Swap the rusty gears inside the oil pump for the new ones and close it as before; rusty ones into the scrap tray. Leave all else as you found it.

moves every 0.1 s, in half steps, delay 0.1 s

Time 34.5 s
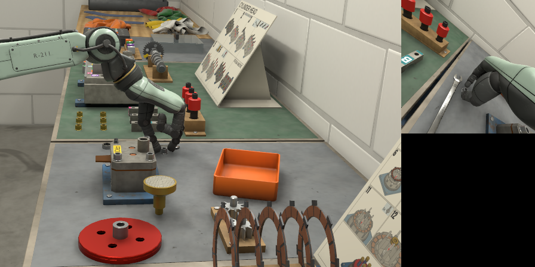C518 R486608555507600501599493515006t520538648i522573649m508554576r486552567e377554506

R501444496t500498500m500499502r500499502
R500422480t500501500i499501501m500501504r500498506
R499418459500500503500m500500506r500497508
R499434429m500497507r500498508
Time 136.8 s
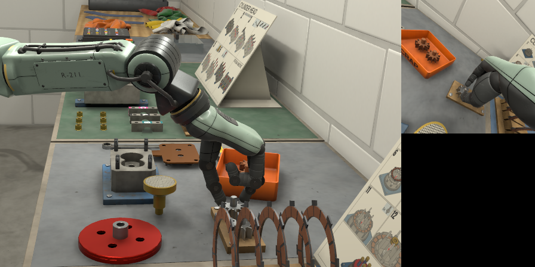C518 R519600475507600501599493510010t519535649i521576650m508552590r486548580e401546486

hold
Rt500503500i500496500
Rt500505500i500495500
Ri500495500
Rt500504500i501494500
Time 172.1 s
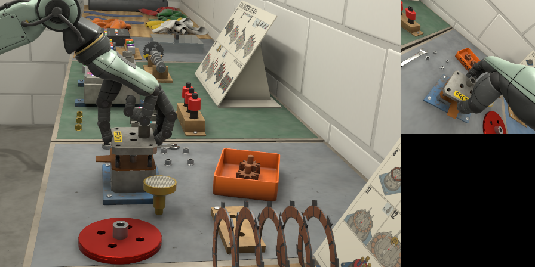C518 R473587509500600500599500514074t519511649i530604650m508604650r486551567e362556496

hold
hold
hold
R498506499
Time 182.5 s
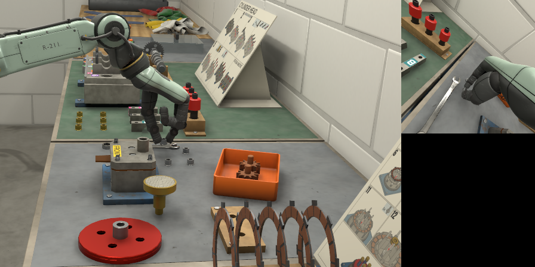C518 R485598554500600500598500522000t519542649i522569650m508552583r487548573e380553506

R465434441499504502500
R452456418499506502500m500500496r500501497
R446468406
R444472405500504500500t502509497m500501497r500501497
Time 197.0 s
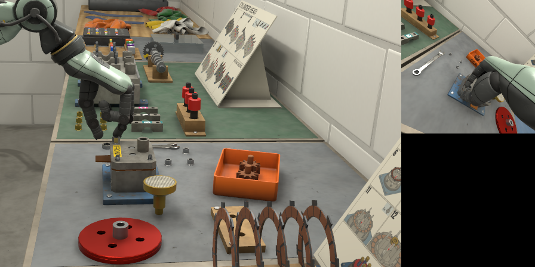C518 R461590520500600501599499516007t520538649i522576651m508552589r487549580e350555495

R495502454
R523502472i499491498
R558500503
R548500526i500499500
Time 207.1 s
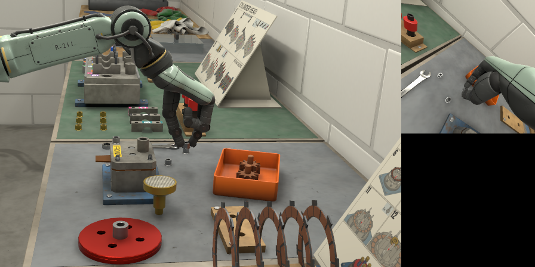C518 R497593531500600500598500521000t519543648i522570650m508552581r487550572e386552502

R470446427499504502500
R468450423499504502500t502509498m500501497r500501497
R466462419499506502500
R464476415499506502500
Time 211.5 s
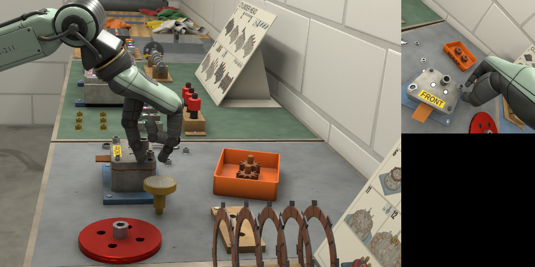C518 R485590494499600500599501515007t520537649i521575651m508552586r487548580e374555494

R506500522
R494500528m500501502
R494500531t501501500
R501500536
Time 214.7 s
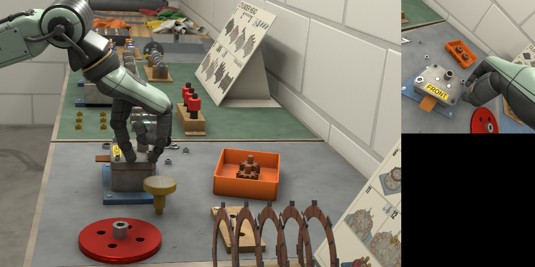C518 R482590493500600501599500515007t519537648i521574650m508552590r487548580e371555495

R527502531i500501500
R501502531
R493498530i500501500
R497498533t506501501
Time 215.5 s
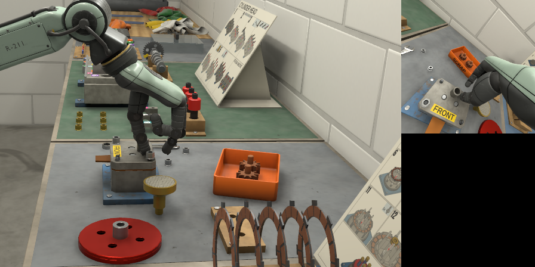C518 R482590504500600499599500515006t523539649i521574650m508553590r487548580e369555496

R472498471t498500500
R500498467t496498500
R507502470
R502502461
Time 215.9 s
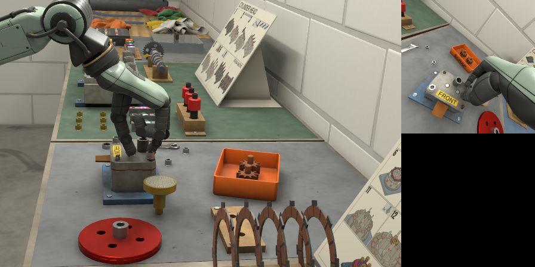C518 R479590499500600501599500516010t520538648i522580651m508553590r487548580e366556496

R493502452
R508500463i499491498
R546500492i500490498
R557500518i500498500
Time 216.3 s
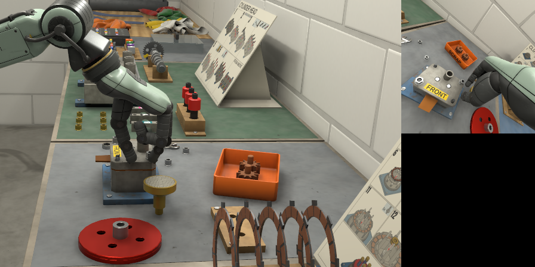C518 R482590493500600501599500515007t520538648i521574650m508552590r487548580e371555495

R528502529i500501500
R500500530
R493498530i500501500
R497498533t507501501
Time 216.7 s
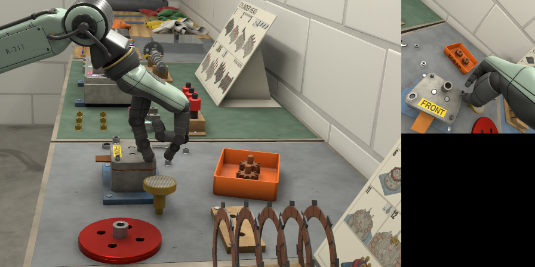C518 R486590498500600500599500515009t512535648i521574650m508553590r487548580e374555495

R506500542t510503501
R489500534t512507500
R453500512t510512498
R444502485t502504499
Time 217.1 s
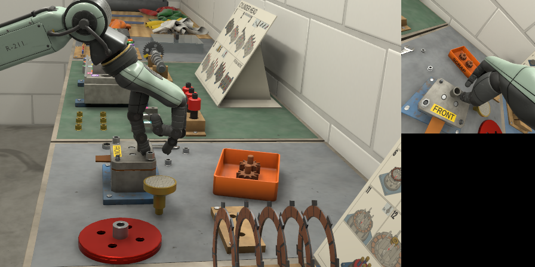C518 R482590504500600499599500515006t523538649i521574650m508553590r487548580e369555496

R473498469t498500500
R500498467t496498500
R507502470
R502502461
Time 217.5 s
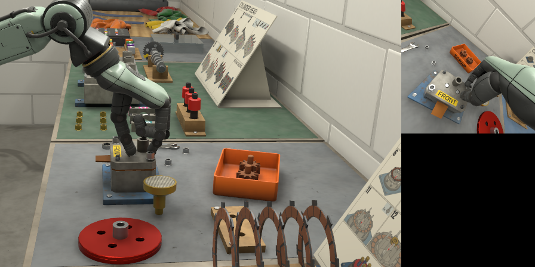C518 R479590499500600500599500516010t520538648i522580651m508553590r487548580e367556496

R492502454
R498500463i499491498
R522498487i500490498
R535500507i500498500
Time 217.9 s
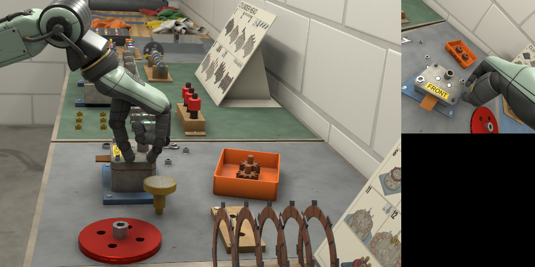C518 R480590492500600501599500515007t520537648i521574650m508553590r487548580e369555495

R523502510
Ri500502500
Ri500501500
hold
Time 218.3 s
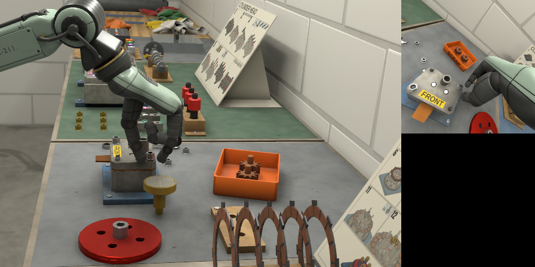C518 R483590494500600500599500515007t520537648i521574650m508553590r487548580e371555495

hold
hold
hold
hold
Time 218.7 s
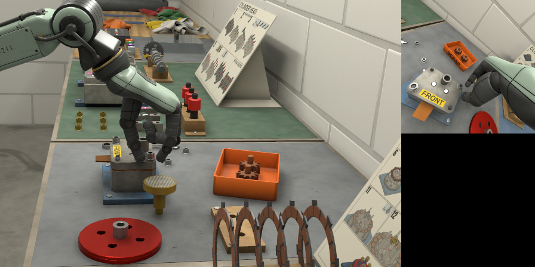C518 R483590494500600500599500515007t520537648i521575650m508553590r487548580e371555495

R514498501
R528500506
R518500516
R499500524
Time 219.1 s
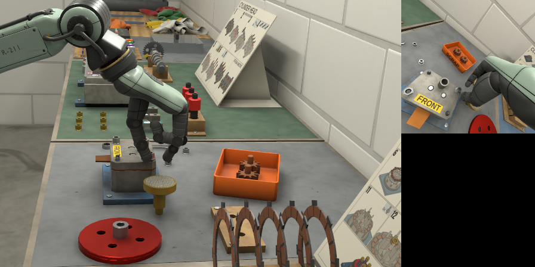C518 R486590496500600500599500515007t519537648i521575650m508553590r487548580e375555495

R493500530
R495500534
R502500537t507501501
R503500540t511505500
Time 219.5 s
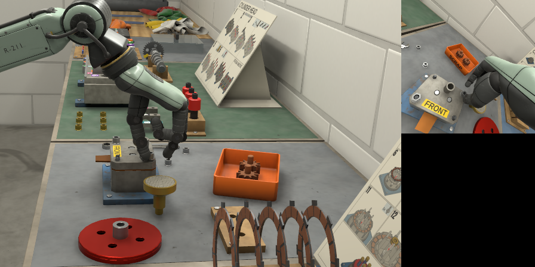C518 R485590501500600500599500515015t512529649i521575650m508553590r487548580e374555496

R473500522t512510499
R442500497t507510498
R454500478t500502500
R489498472t497499500
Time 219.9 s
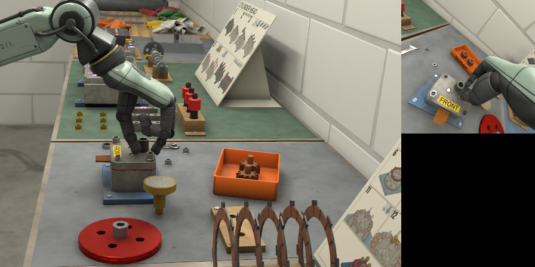C518 R478590502500600500599500515005t524540648i521575650m508553590r487548580e366556496

R506500469t496498500
R505502466
R498502456
R500502447i498500500
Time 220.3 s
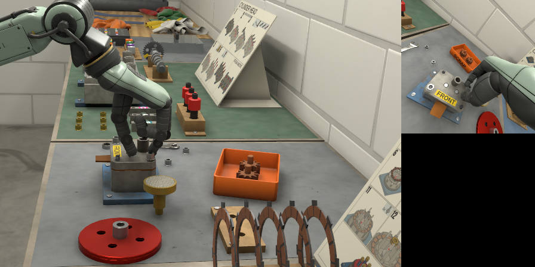C518 R478590498500600500599499516011t520538648i522583652m508553590r487548580e366556496

R528504463i498491498
R557500498i499491498
R545498527i500498500
R511500536
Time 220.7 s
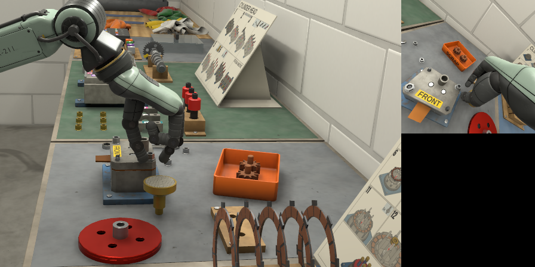C518 R486590495500600500599500515006t520538648i521574650m508553590r487548580e374555495

R495500534i500501500
R496498532
R503500535t508502501
R503502540t511505500
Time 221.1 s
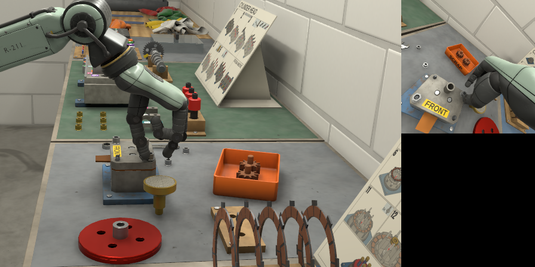C518 R485590500500600500599500515015t512529649i521574650m508553590r487548580e374555496

R473502525t512510499
R441502498t506510499
R454500475t499502500
R488498466t497499500
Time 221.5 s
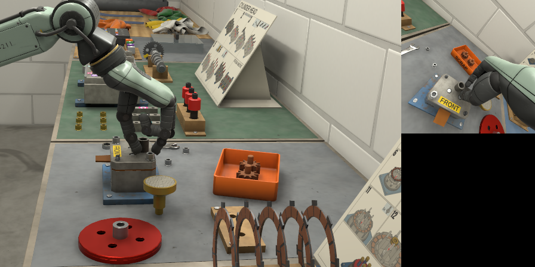C518 R478590501501600500599499515005t522540649i521575650m508553590r487548580e366556496

R504502468
R505502466t498498500
R500502457
R497502450
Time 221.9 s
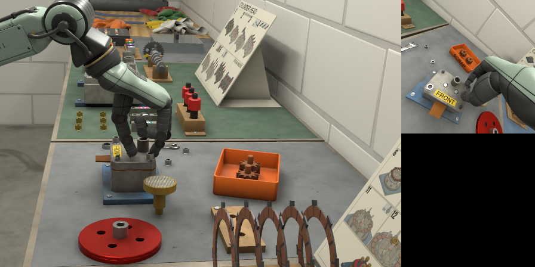C518 R479590497500600500599500516011t520538648i521583652m508553590r487548580e367556495

R525502471i499490498
R558498503i500493499
R547498528i500499500
R513502532
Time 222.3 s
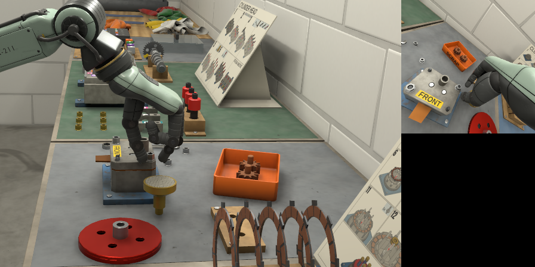C518 R486590495500600500599500515007t520537649i521573650m508552590r487548580e374555495

R494500531
R493498532i500501500
R501500536t508503500
R503502540t511505500
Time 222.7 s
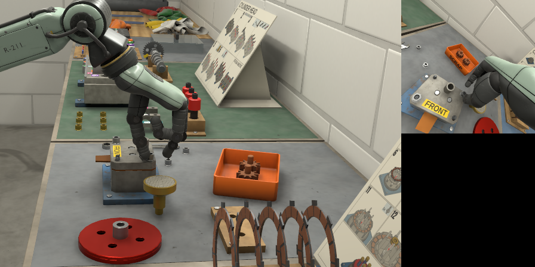C518 R485590500500600500599500515014t511530649i521574650m508553590r487548580e374555496

R473504525t513510499
R444504498t507509499
R455500476t499502500
R487498468t497498500
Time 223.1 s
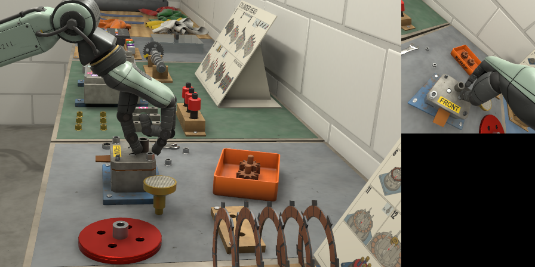C518 R478590502500600500599500515005t523540648i521576650m508553590r487548580e366556496

R504500468t496498500
R505502466
R500502457
R500502447
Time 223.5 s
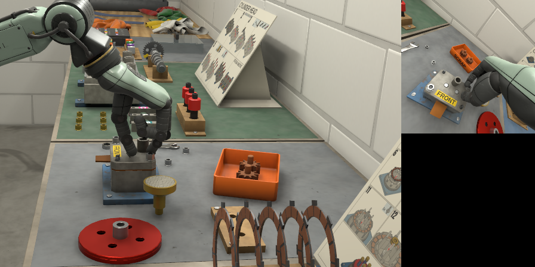C518 R478590500500600502599500517006t520538648i524575650m508553590r487548580e366556496

R533502453
R565504464i495498500
R547510488
R513502522i499499500
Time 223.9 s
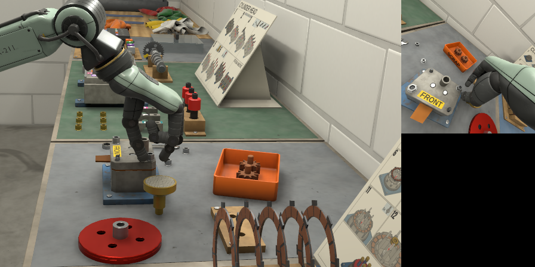C518 R486590493499600501599500515007t520538648i521575651m508553590r487548580e374555494

R494496541
R493496545
R503500540
R503504535t512502501
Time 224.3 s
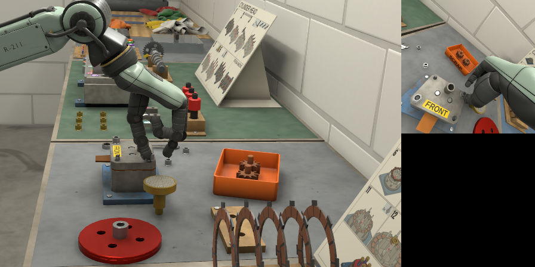C518 R485589501500600500599500515013t511532649i521575650m508553590r487548580e374555496

R474508521t513507500
R443506499
R454498481t500502500
R489498469t497499500
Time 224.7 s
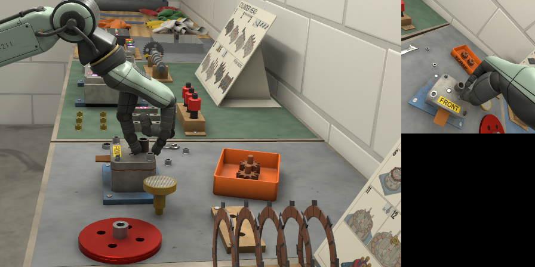C518 R478590503500600500599500515007t523539649i521576651m508553590r487548580e366556496

R504502465
R507504465t498499500
R498504456
R494504448
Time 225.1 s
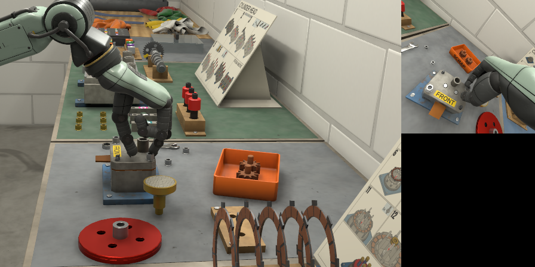C518 R479589499501600501599499517008t520538649i522577651m508553590r487548580e367555495

R509512459i498497499
R533512490i500498499
R533500510
hold
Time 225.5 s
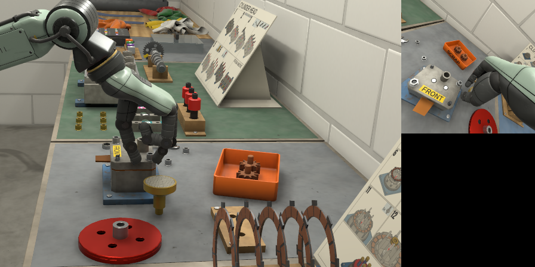C518 R483590493500600500599500515007t520537649i521574650m508553590r487548580e371555495

hold
Ri500501501
hold
hold
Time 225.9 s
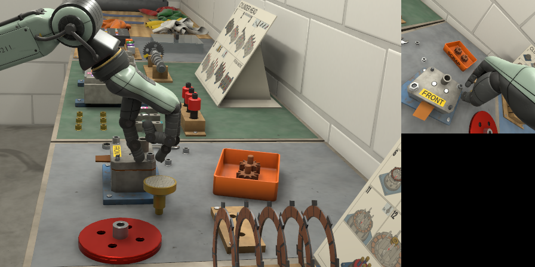C518 R482590493500600500599500515008t520537649i521575650m508553590r487548580e371555495

hold
hold
R499478502t500499500i500501500
R500458507t500498500i500502500
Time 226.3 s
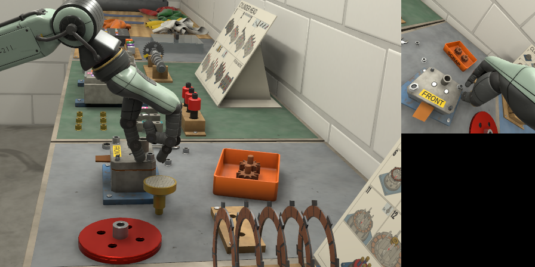C518 R483588494500600500599500515008t520537649i521575651m508553590r487548580e371555495

R505456536
R511468568t500499500
R514482588
R512496594
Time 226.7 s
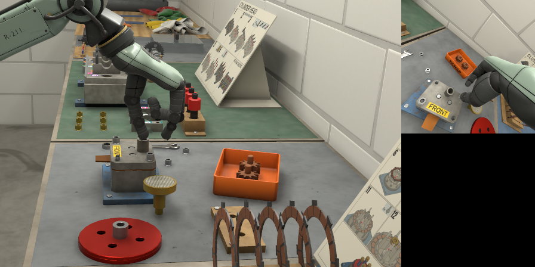C518 R485581509500600500599500515010t519536649i521577651m508553590r487548580e375555496

R512506594
R510514593
R510530586
R511548578
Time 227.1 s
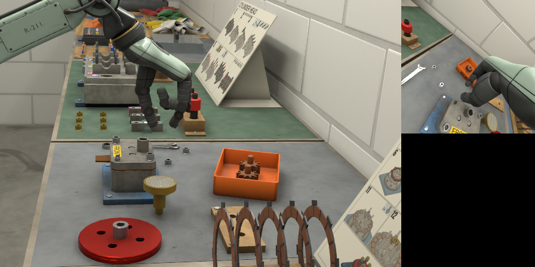C518 R487585527500600499599500515010t519536649i521577651m508553590r487548580e378554500

R509566562
R505576544
R502566527
R501548518
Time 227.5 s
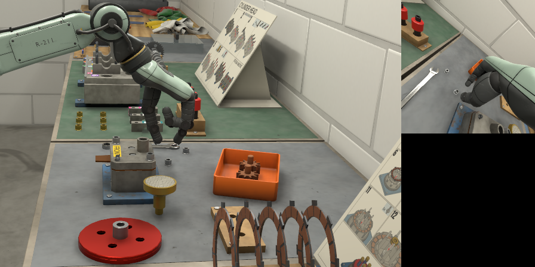C518 R489599537499600499599501515010t519536649i521577651m508553590r487548580e379554502

R501526508500500500500
hold
hold
hold
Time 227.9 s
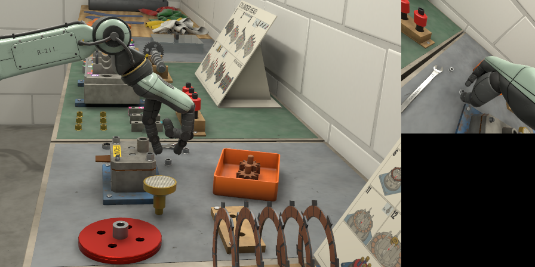C518 R489602539499600499599501515010t519536649i521577651m508553590r487548580e379554503

hold
R500500500
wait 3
R500504500500494500500
R501510498500488500500
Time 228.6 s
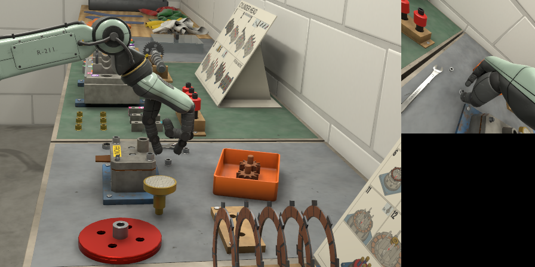C518 R489603539499600499599501515010t519536649i521577651m508553590r487548580e379554503

R501516498500486500500
R500518500501486498500
R500520500
R500518500502496501500
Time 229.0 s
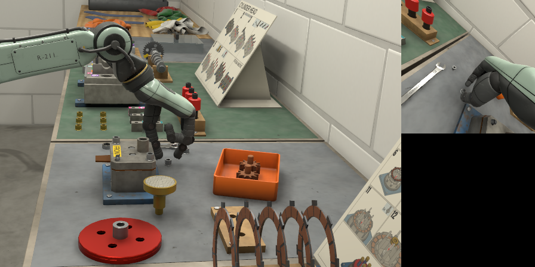C518 R489606538500600500597500525010t519536649i521577651m508553590r487548580e379554502

R500510500
R500502500500500500500
hold
hold
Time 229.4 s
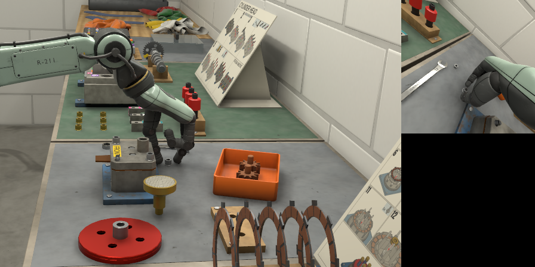C518 R489608539500600500597500526010t519536649i521577650m508553590r487548580e379554502

Rt500502500i500497500
Rt500506500i500494500
Ri500493500
Rt500505500i501493500
Rt500505500i501493500
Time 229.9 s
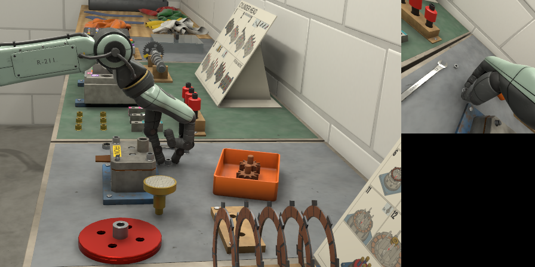C518 R489608539500600500597500526002t520541649i521571651m508553590r487548580e379554502

Rt500501500i501496499
Rt501505498i501494497m500500499r500500499
Rt501509497i501491496m500499496r500500496
R501498498
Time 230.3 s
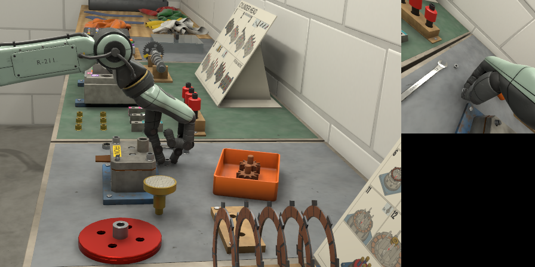C518 R489608539499600500597501526000t519541649i522569650m508552588r487548578e379554502

R500478497m500500496r500500496
R498454493m500500496r500500497
R490432480500502500500m500500496r500500497
R483418467m500500496r500501497
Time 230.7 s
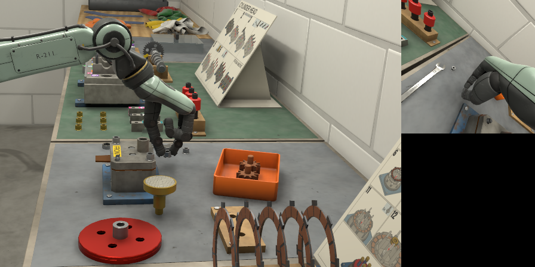C518 R488597535500600500597500525000t519541649i522569650m508552582r487548573e378554501

R475416453499504502500m500500496r500501497
R470426440499506502500
R464446428500506500500m500500496r500501497
R458466416499506502500
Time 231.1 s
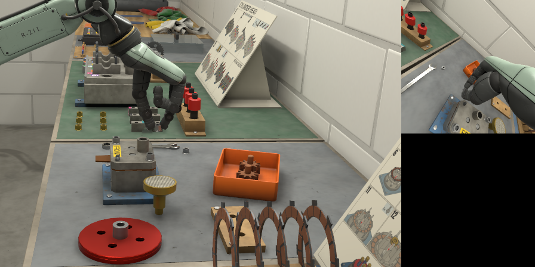C518 R482583524500600500598500522000t519541649i522569650m508552579r487549570e373555499

R455484411500506503500
R454494408499506502500t502509497i501492498m500502498r500502498
R456504409499506502500
R458514416499506502500
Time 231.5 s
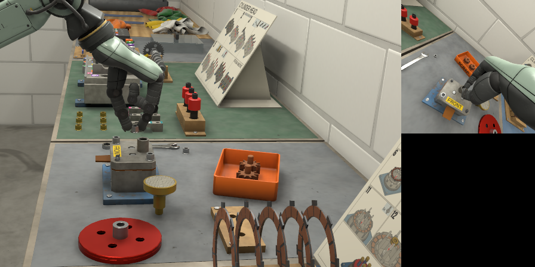C518 R471581502500600501599500517001t520542648i521569651m508554575r487552567e363556496

R472528444499506502500
R485538474
R496526492
R500510497
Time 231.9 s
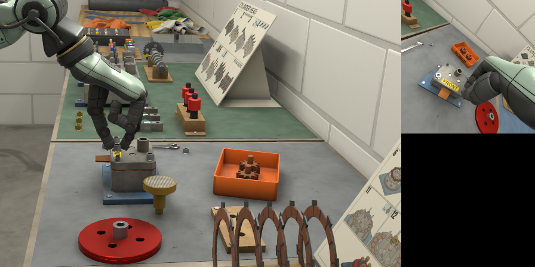C518 R467587497499600500599501515001t520542648i521569651m508554575r487552567e357556496

hold
hold
hold
hold
hold
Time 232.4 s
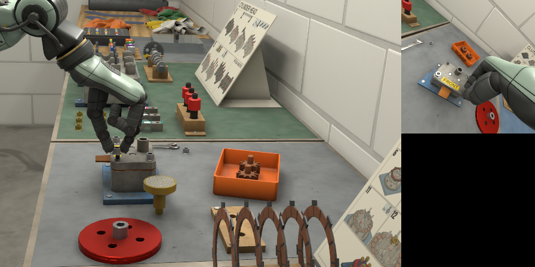C518 R467587496499600500599501515001t520542648i521569651m508554575r487552567e357556496

R502500501
hold
R500506500
R500510500
R500508500
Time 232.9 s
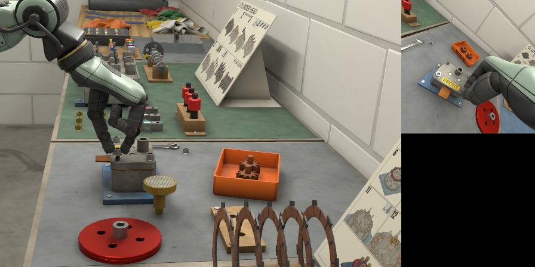C518 R468588496499600500599501515001t520542648i521569651m508554575r487552567e357556496

hold
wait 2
R499500502
hold
Rt501504499i501495498
